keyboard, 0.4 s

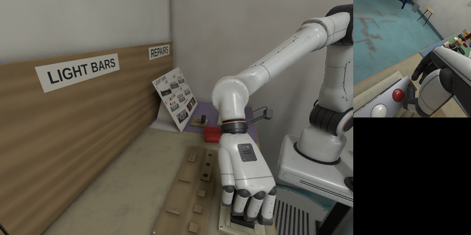R 170 398 279, -2 100 -1, 13 0 -99, 9, tips 24 45 154, 25 89 156, 9 62 105, -14 57 94, -31 55 84. Base. Camera 471, 0 45 89, 100 0 0

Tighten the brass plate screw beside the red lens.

> d2 s2 q31 x1
